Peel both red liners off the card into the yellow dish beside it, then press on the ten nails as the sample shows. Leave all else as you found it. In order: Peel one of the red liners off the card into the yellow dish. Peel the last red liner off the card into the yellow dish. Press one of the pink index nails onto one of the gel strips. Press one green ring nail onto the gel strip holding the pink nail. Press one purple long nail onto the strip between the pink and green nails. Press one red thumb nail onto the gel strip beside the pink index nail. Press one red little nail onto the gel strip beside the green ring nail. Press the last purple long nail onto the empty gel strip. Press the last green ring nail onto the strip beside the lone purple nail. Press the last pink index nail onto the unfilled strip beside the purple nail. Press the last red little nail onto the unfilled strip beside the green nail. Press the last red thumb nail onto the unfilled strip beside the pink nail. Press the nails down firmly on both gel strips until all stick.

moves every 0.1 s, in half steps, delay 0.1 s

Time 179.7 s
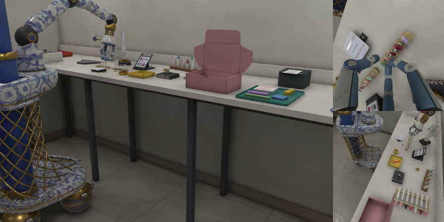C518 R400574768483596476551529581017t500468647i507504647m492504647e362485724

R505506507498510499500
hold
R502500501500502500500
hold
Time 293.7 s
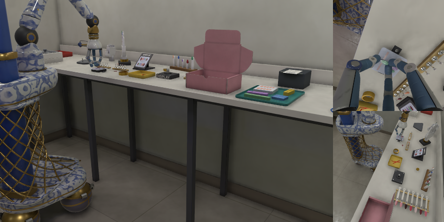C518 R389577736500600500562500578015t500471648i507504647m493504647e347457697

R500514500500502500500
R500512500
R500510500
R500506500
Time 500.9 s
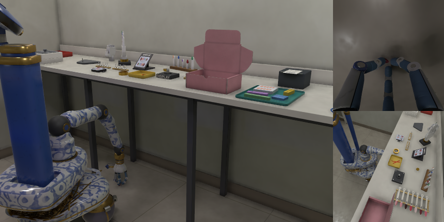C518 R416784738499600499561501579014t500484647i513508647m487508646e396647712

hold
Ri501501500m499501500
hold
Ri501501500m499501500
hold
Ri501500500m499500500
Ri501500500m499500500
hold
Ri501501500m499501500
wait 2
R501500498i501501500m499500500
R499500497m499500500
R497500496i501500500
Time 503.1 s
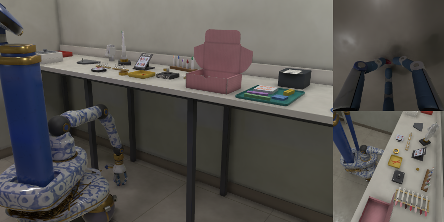C518 R415784737499600499561501579022t500484647i518510647m482511647e396646712

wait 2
R498500499501496498500
R498500499504492497500
R498498499504492497500
R499498497504492497500
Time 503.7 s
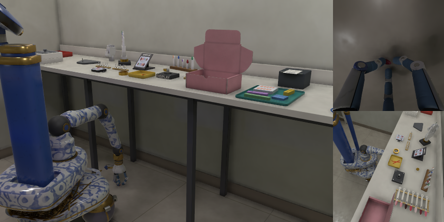C518 R415784737500600501558499582022t500484647i518510647m482510647e397645712

R498500499506492497500
R500500500506494497500
R500500500504496497500
hold
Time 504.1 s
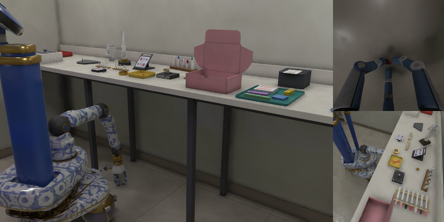C518 R415784737503600504554495584022t500484647i518510647m482510647e398644711

hold
R500502500
hold
hold
R500500500
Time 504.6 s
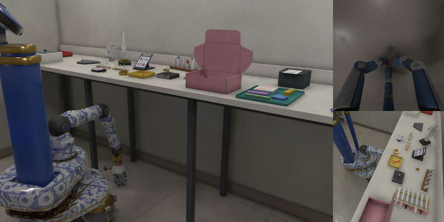C518 R415784737503600504554495584022t500484647i518510647m482510647e398645711

R500502500
hold
hold
hold
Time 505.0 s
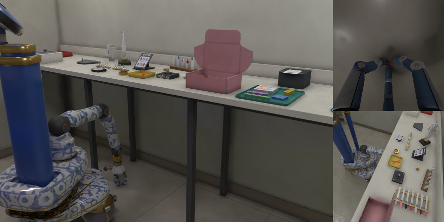C518 R415784737503600504554495584022t500485646i518510647m482510647e398645711

Rt500501500
hold
hold
hold
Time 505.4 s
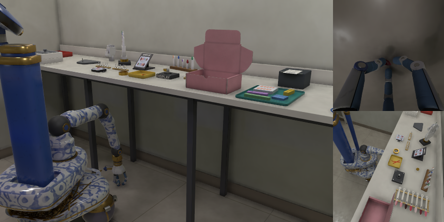C518 R415784736503600504554495584021t500485646i518510647m482510647e398645711

hold
hold
R499500497t500500501
Rt500499501
hold
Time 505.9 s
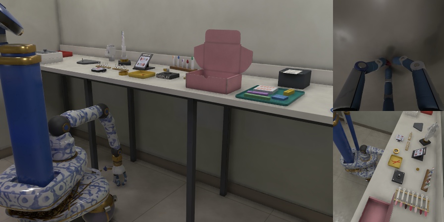C518 R415784736503600504554495584021t500485647i518510647m482510647e398645711

Rt500499500
hold
hold
Rt500499499
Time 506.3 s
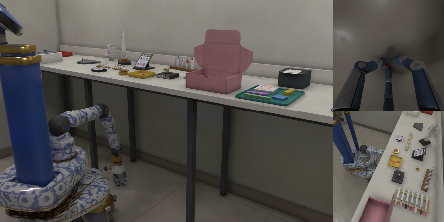C518 R415784736503600504554495584022t500485647i518510647m482510647e398645711

hold
hold
hold
R500500500t500501500
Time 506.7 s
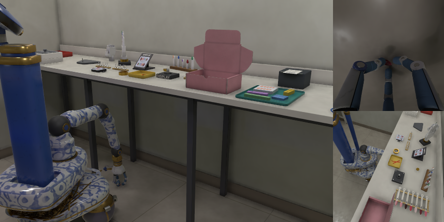C518 R415784736503600504554495584022t500484646i518510647m482510647e398645711

hold
hold
hold
Rt500500501
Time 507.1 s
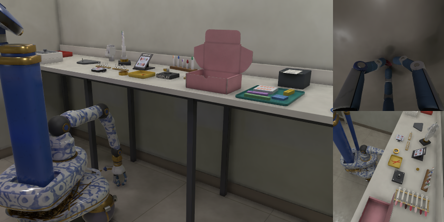C518 R415785736503600504554495584022t500485646i518510647m482510647e398645711

hold
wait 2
R500502500
Rt500499500
hold
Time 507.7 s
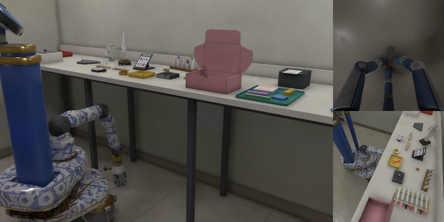C518 R415785736503600504554495584022t500485647i518510647m482510647e398645711

Rt500499500
hold
hold
Rt500499501
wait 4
Rt500498501
R500502500501500498500
hold
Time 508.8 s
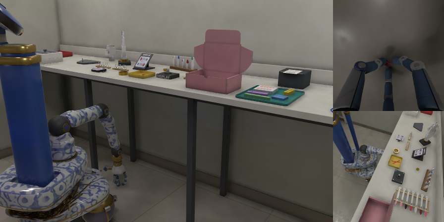C518 R415784736503600504554495584022t500485647i518510647m482510647e398645711

Rt500498500
hold
Rt500499500
hold
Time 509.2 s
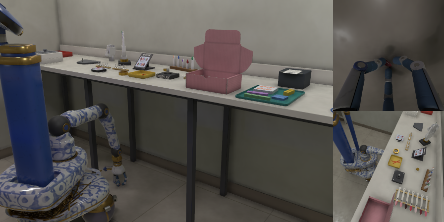C518 R415785736503600505554494584022t500485646i518510647m482510647e397645711

hold
R500500500
R500498500499500502500
hold
R500498500499500502500
R500498500497500501500
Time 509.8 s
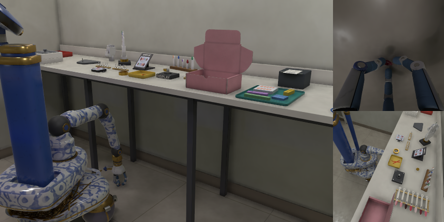C518 R415784736502600504554495584022t500484647i518510647m482510647e398645711

R502496501
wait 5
Rt500498500
hold
hold
Rt500498500
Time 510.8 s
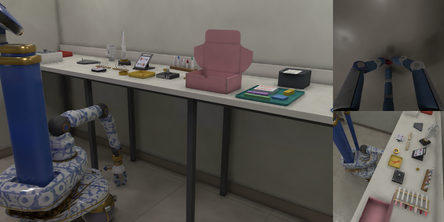C518 R415784736502600503554496584024t500481647i518510647m482510647e397645711

Rt500499500
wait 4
R499500502
R501500503
R503500504
R503500504
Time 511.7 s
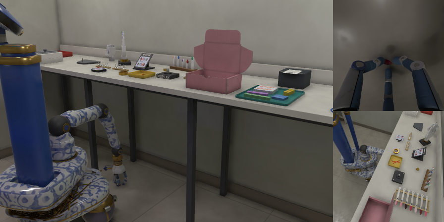C518 R415784737502600503554496584024t500481647i518510647m482510647e397645711

hold
R501500503
hold
hold
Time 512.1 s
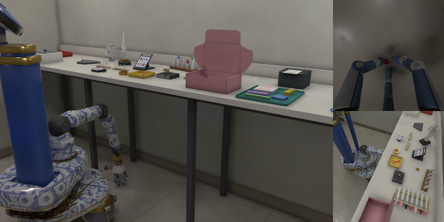C518 R415784737502600503554496584024t500481647i518510647m482510647e397645712

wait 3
R500498500
R500496500500498500500
R502498501500494500500
R502500501500492500500
R500500500500490500500
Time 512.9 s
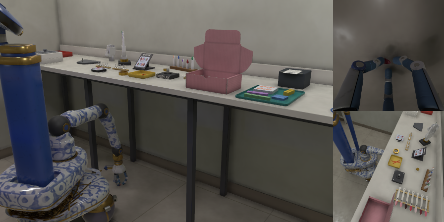C518 R416784737502600503552496586024t500481647i518510647m482510647e397645711

R499500502500488500500
R499500502500488500500
R500500500500490500500
hold
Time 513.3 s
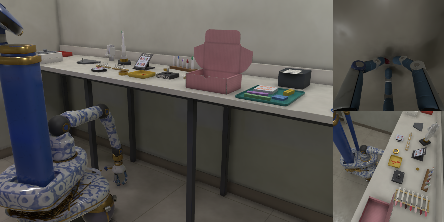C518 R415784738502600503545496589024t500481647i518510647m482510647e398645711

hold
hold
R500502500
hold
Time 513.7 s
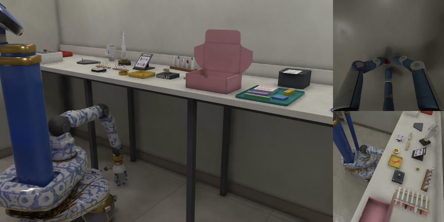C518 R416784737502600503543496590024t500481647i518510647m482510647e398645711

hold
hold
hold
hold
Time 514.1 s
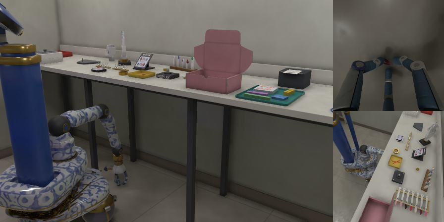C518 R416784737502600503543496590024t500481647i518510647m482510647e398645711

hold
hold
hold
hold
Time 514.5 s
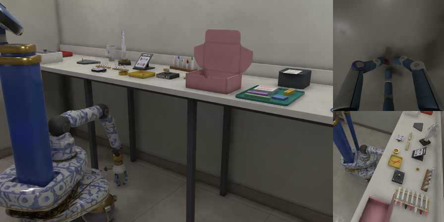C518 R416784737502600503543496590024t500481647i518510647m482510647e398645711

hold
hold
R500502500
hold
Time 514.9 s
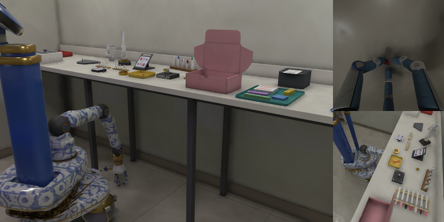C518 R416784737502600503543496590024t500481647i518510647m482510647e398645711

hold
hold
hold
Rt500499500
hold
